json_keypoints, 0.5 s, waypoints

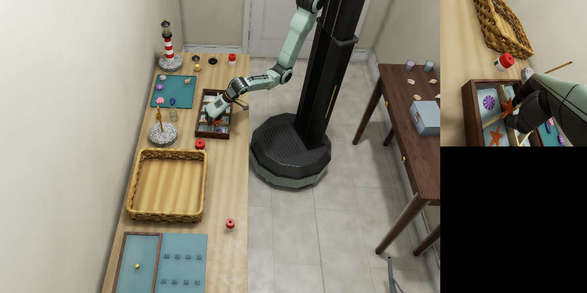R 638 167 50, 6 -28 -96, 98 22 0, 9, tips 19 36 149, 21 76 150, 8 52 87, -13 49 77. Base. Camera 1041 1440 1522, -20 -59 -79, -94 33 0
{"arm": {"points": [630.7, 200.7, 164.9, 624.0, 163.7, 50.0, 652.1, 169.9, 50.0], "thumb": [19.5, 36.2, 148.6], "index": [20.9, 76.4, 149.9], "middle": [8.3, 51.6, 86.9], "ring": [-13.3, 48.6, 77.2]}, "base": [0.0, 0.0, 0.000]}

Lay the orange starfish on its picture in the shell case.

{"arm": {"points": [630.5, 200.7, 187.5, 628.1, 164.7, 72.6, 647.7, 169.0, 72.6], "thumb": [19.6, 42.9, 147.0], "index": [21.7, 69.9, 148.4], "middle": [8.3, 51.6, 81.6], "ring": [-13.3, 49.1, 72.1]}, "base": [-0.1, 0.0, 0.000]}
